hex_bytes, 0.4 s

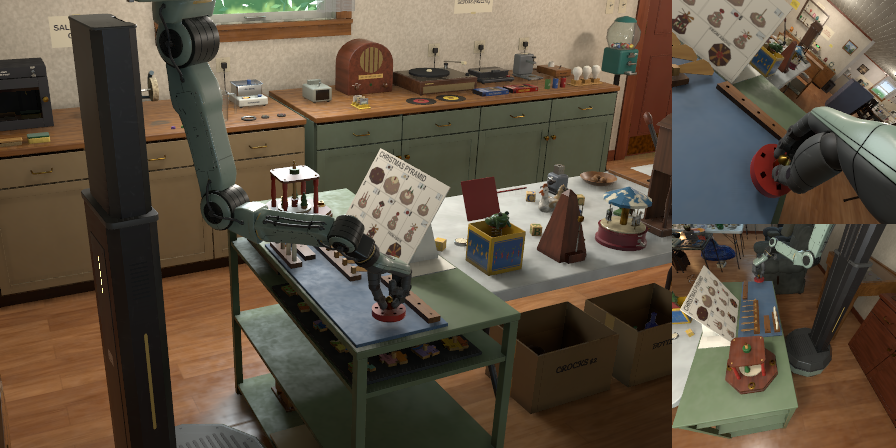R 140 890 1658, 6 100 3, 86 -7 50, 8, tips 20 42 148, 31 71 150, 8 69 149, -13 49 71. Base. Camera 1772, 0 38 92, 100 -1 0

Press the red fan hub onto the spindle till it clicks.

800807798800800800FFF8038317EF8057E97F67F67E57F480080A7DD800800800
